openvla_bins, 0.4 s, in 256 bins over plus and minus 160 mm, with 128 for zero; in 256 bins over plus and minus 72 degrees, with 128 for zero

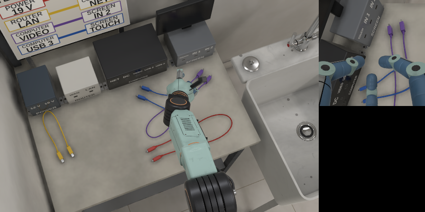R 81 -85 1424, 12 -41 90, 14 91 40, 26, tips 0 -21 146, 18 10 146, -18 10 146. Base. Camera 1454, 1 -36 -93

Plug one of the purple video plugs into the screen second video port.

169 148 132 126 126 171 47 128 128 128 128 128 128 128 128 128 128 128 128
